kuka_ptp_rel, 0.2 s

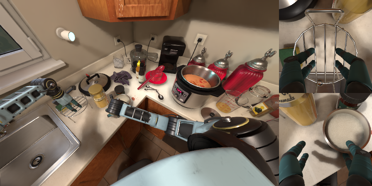R joints 25 10 -50 101 3 -89 139, 496 -24 45, 49 1 -87, 3 -100 0, 101, tips 19 -58 132, 19 59 132, -19 55 132, -19 -55 132. L joints 83 30 -97 56 -85 71 -126, 616 218 87, 7 -12 -99, -87 -49 0, 50, tips 18 32 131, 19 -34 131, -19 -32 131, -19 31 131. Torso joints 831. Base. Head -25 49. Camera 126 -31 617, 59 -27 -76, -42 -91 0

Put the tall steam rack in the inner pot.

R: PTP_REL {A1 1.55, A2 0.47, A3 2.58, A4 1.20, A5 1.67, A6 -2.35, A7 -1.71}
R: GRIP(111.7)
R: SET_thumb({thumb_x 0.0, thumb_y -13.7, thumb_z -8.1})
R: SET_index({index_x 0.0, index_y 8.7, index_z -5.8})
R: SET_middle({middle_x 0.0, middle_y 14.3, middle_z -8.7})
R: SET_ring({ring_x 0.0, ring_y -15.0, ring_z -7.8})
L: PTP_REL {A1 -0.01, A2 -0.07, A3 0.00, A4 -0.10, A5 0.01, A6 0.01, A7 -0.03}
L: GRIP(35.1)
